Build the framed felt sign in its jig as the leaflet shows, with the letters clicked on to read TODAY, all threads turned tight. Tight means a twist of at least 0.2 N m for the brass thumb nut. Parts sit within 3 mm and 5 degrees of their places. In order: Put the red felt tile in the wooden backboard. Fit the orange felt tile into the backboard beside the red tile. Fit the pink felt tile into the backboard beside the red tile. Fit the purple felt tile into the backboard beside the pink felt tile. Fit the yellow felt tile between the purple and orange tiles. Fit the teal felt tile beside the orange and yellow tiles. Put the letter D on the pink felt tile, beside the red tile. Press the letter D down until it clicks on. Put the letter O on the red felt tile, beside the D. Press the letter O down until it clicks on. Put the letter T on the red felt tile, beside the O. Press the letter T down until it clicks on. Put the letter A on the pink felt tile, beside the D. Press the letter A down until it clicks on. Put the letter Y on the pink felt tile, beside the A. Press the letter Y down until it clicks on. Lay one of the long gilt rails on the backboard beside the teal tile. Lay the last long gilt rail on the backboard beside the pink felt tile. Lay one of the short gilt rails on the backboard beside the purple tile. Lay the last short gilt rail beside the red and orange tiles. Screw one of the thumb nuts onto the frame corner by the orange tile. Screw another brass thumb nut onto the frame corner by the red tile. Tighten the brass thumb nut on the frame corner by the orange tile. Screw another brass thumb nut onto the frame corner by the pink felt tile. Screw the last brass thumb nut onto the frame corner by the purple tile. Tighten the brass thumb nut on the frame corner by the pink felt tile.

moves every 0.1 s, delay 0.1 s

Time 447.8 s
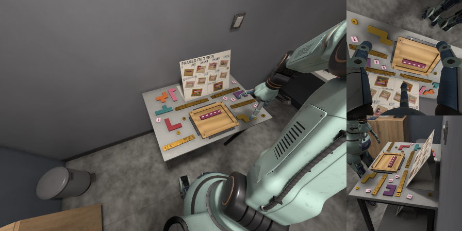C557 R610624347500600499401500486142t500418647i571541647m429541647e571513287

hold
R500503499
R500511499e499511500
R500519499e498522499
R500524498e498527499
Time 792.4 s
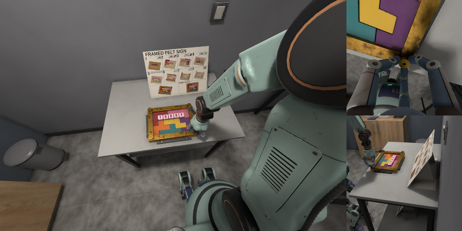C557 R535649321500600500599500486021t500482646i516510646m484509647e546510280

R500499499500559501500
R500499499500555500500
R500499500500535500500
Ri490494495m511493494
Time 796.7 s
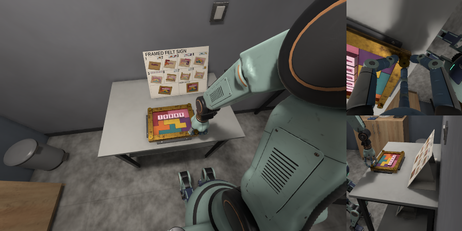C557 R535648321500600500507500400031t500477647i520512647m480511647e546510279

hold
R500500500500501500500t500505500i495496500m506497500
R500500500500506500500
R500500500500511500500t500505500i495497499m506497499
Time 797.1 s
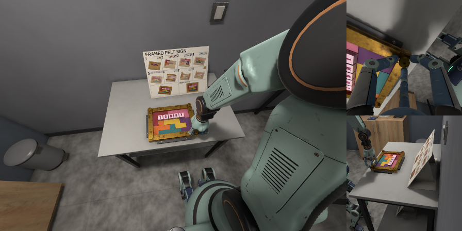C557 R535649321500600500508500400029t500478647i519512647m481511647e546510279

R500500500500513500500t500502499
R500500500500515500500t500505497i493496496m506496496
R500500500500525500500t500506497i491495495m508494495
R500500500500538500500i491496496
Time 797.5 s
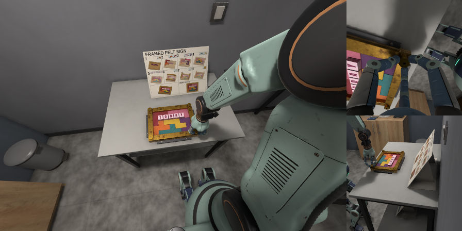C557 R535649321500600500488500401022t500481647i517509647m484510647e546510279

R500500500500549501500t500506497
R500500500500556501500t500507497i490496496m508494496
R500500500499558500500t500508497i489496495m509494495
R500500500499560500500i488495495m510493495
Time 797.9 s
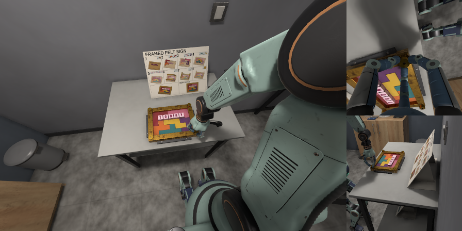C557 R535649321500600500428500431021t500481646i516509647m485509647e546510279

R500500500500558500500
R500500500500559501500
R500500500500559501500t500508496
R500500500500560500500
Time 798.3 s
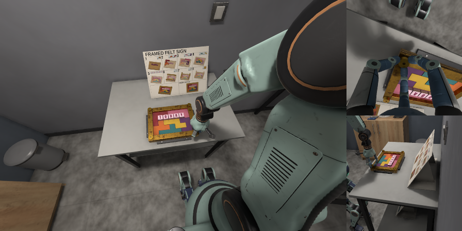C557 R535649321500600500401500513020t500481646i516509647m484508647e546510280

R500500500500559500500
R500500500500559501500
R500500499500558501500
R500500500500558500500
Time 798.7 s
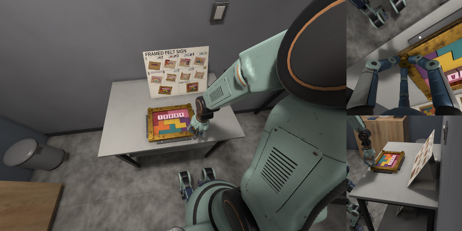C557 R535649321500600500450500586020t500481646i515509647m484509647e546510280

R499500500500559500500
R499500500500559501500
R500500500500559501500
R500500500500559501500t500508497i490494495
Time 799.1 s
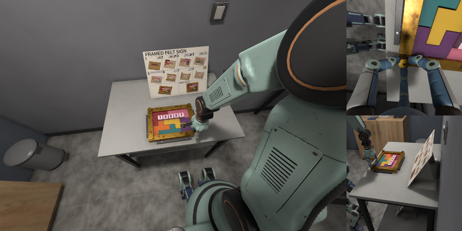C557 R535649321500600500535500594020t500482646i515509647m484509647e546510280

R500500500500560501500
R500500500500559500500
R499500500500560500500
R499500500500559501500
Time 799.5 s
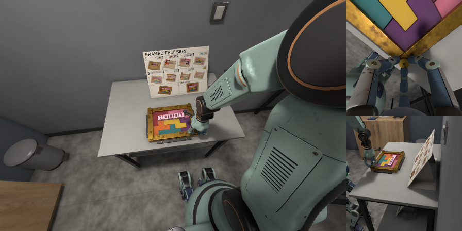C557 R535649321500600500595500531020t500482646i515509647m484509647e546510280

R500500500500559501500
R500500500500558500500
R500500500500559500500
R500500500500555500500
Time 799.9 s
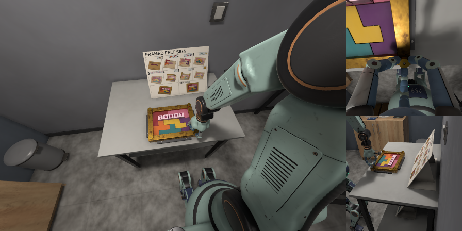C557 R535649321500600500584500446020t500482646i516509647m484509647e546510280

R500500500500534500500
R500500500500512500500
Rt500506497i491495495m509493495
Rt500505498i493496496m508494496
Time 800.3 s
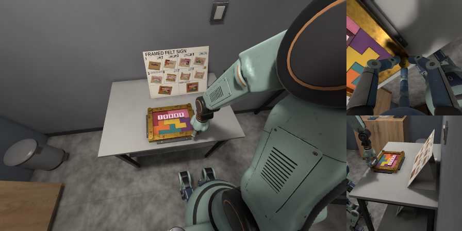C557 R535649321500600500544500410020t500482646i516509647m484509647e546510280

hold
hold
Rm507495496
R500501500
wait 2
R500501501500495500500t500504499i494497498m505496498
R500501501500489500500t500501499i498499499m502499499
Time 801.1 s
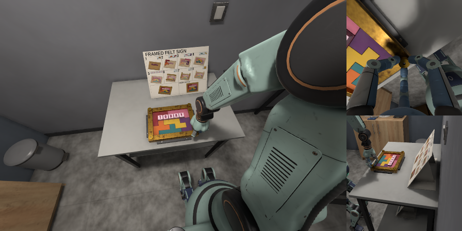C557 R535649321500600500546500411021t500481646i516509646m484509646e546510280

R500501500500487500500t500499500i501500500m499501500
R500501500500485500500t500497500i503501500m498502500
R500501500500474500500t500496500i503501500m498502500
R500500501500461500500
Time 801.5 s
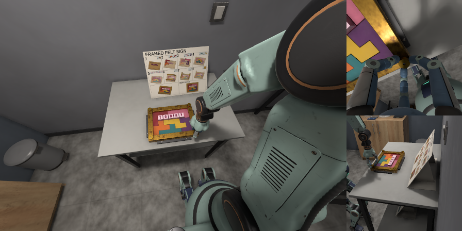C557 R535649321500600500570500428027t500478646i518511646m482510647e546510280

R500500500500451500500t500499500
R500500500500445500500i501500500m498501500
R500500500500442500500i501500500
R500500500500443499500m499501500
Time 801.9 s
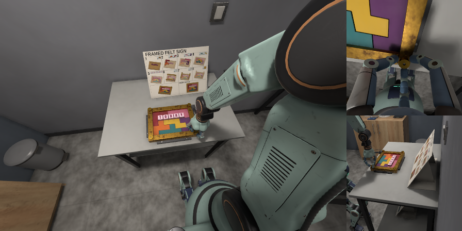C557 R535649321500600500599500489029t500477646i519511646m480511647e546510280

R500500500500441499500t500499500
R500500500500441500500
R500500500500441500500
R500500500500443500500
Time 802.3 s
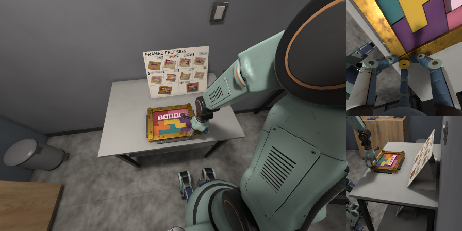C557 R535649321500600500562500578031t500476646i520511647m480512647e546510280

R500500500500442500500
R500500500500442500500
R500500500500442500500
R500500500500441499500
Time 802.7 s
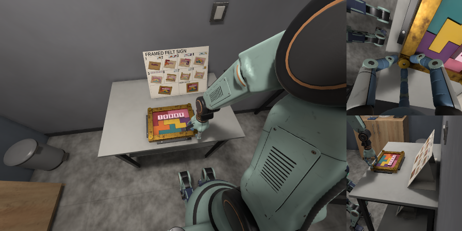C557 R535649321500600500491500600031t500476646i520511647m480512647e546510280

R500500500500441499500
R500500500500443500500
R500500500500442500500
R500500500500442500500
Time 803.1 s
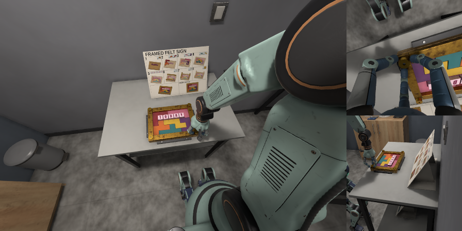C557 R535649321500600500412500547031t500476646i520511647m480512647e546510280

R500500500500440499500
R500500500501441499500
R500500500500441500500
R500500500500443500500
